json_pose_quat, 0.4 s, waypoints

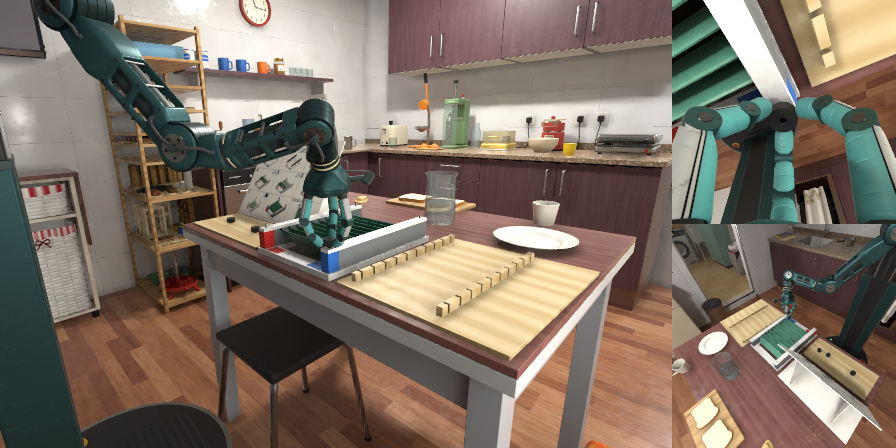R 408 -348 89, 0 -1 -100, -78 -62 1, 26, tips 0 -22 153, 18 11 153, -18 10 153. Base. Camera -54 -935 322, 61 75 -26, 77 -64 -2
{"arm": {"position": [0.408, -0.348, 0.089], "rotation": [0.005, 0.900, -0.435, 0.000], "gripper": 0.026, "thumb": [0.000, -0.022, 0.153], "index": [0.018, 0.011, 0.153], "middle": [-0.018, 0.010, 0.153]}, "base": [0.000, 0.000, 0.000]}

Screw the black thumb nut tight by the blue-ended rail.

{"arm": {"rotation": [0.003, 0.830, -0.558, -0.001], "gripper": 0.009, "thumb": [0.000, -0.015, 0.150], "index": [0.010, 0.006, 0.149], "middle": [-0.008, 0.005, 0.148]}}
